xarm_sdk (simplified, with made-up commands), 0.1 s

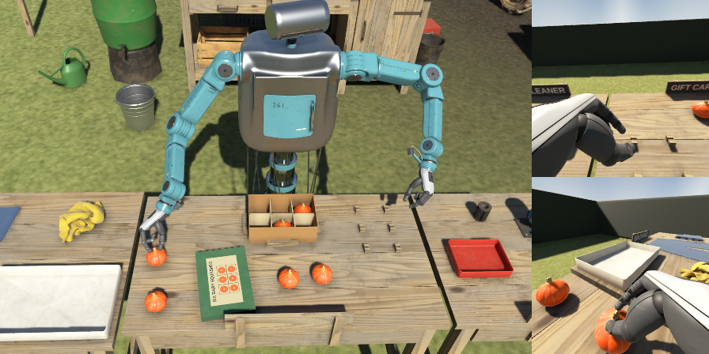R 534 -501 73, 60 16 -79, 26 -97 0, 10, tips 15 28 124, 15 65 125, 6 43 74. L 411 441 167, 21 -58 -79, -94 -34 0, 10, tips 15 -29 124, 15 -64 125, 7 -44 74. Base. Camera 1632 -174 1468, -72 4 -69, 4 100 2
right.set_servo_cartesian([533.7, -500.5, 73.5, 179.8, -38.1, 15.1])
right.set_gripper_position(92)
right.move_thumb(15.1, 28.5, 124.1)
right.move_index(15.4, 64.6, 125.4)
right.move_middle(6.4, 43.2, 74.3)
left.set_servo_cartesian([411.4, 440.8, 167.3, 179.7, -38.1, -69.9])
left.set_gripper_position(92)
left.move_thumb(15.4, -28.6, 123.8)
left.move_index(15.1, -64.4, 125.2)
left.move_middle(6.5, -43.6, 74.4)
base.move(0.0, 0.0, 0.0)

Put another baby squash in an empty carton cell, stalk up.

right.set_servo_cartesian([533.4, -502.5, 73.5, 179.7, -38.1, 15.1])
right.set_gripper_position(49)
right.move_thumb(15.1, 32.5, 124.2)
right.move_index(15.4, 59.6, 125.4)
right.move_middle(6.4, 43.3, 74.5)
left.set_servo_cartesian([411.4, 440.7, 167.4, 179.7, -38.1, -69.9])
left.move_thumb(15.5, -28.4, 123.8)
left.move_index(15.6, -64.9, 124.9)
left.move_middle(6.5, -43.6, 74.5)
base.move(-0.2, -0.2, 0.0)
